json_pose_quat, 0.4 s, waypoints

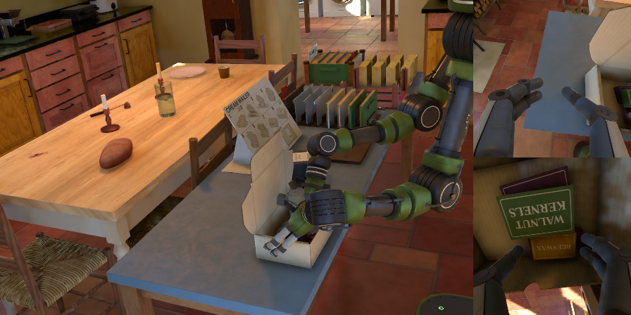R 487 260 48, 0 0 -100, -8 -100 0, 89, tips 0 -54 146, 12 52 146, -12 51 147. L 502 543 155, 70 4 -71, 4 -100 -1, 29, tips 0 23 145, 12 -22 147, -12 -23 147. Base. Camera 33 1586 915, 42 -81 -41, -90 -42 -11
{"right": {"position": [0.487, 0.260, 0.048], "rotation": [0.001, 0.999, -0.039, 0.002], "gripper": 0.089, "thumb": [0.000, -0.054, 0.146], "index": [0.012, 0.052, 0.146], "middle": [-0.012, 0.051, 0.147]}, "left": {"position": [0.502, 0.543, 0.155], "rotation": [0.012, -0.925, -0.018, -0.380], "gripper": 0.029, "thumb": [0.000, 0.023, 0.145], "index": [0.012, -0.022, 0.147], "middle": [-0.012, -0.023, 0.147]}, "base": [0.000, 0.000, 0.000]}

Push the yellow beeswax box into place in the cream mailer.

{"right": {"position": [0.485, 0.259, 0.038], "rotation": [0.000, 0.999, -0.046, 0.002], "gripper": 0.076, "thumb": [0.000, -0.047, 0.146], "index": [0.012, 0.045, 0.146], "middle": [-0.012, 0.044, 0.147]}, "left": {"thumb": [0.000, 0.023, 0.146], "middle": [-0.012, -0.022, 0.147]}}
